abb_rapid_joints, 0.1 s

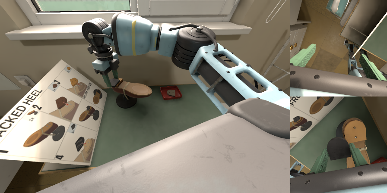R joints 115 7 -93 66 -79 93 11, 535 -14 1108, -1 1 -100, 75 -67 -1, 52. L joints 6 120 32 115 -54 95 -143, 334 370 1243, 0 0 -100, 0 -100 0, 110. Torso joints 491. Base. Head -21 48. Camera 122 -28 1413, 63 -24 -74, -36 -93 0
T_ROB_R: MoveAbsJ [115.0,7.2,-93.0,66.5,-78.7,92.9,11.1], vmax, fine, tool0;
T_ROB_R: g_MoveTo 52.0;
T_ROB_L: MoveAbsJ [5.7,119.5,31.6,114.9,-54.2,95.4,-142.9], vmax, fine, tool0;
T_ROB_L: g_MoveTo 110.0;
Set_torso [490.8];
Set_base [0.0,0.0,0.0];
Set_head [-21.0,47.9];

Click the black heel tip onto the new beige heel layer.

T_ROB_R: MoveAbsJ [114.4,3.8,-93.4,53.7,-79.8,93.9,1.7], vmax, fine, tool0;
T_ROB_R: g_MoveTo 39.7;
Set_base [-0.1,0.0,0.0];
Set_head [-20.9,47.9];
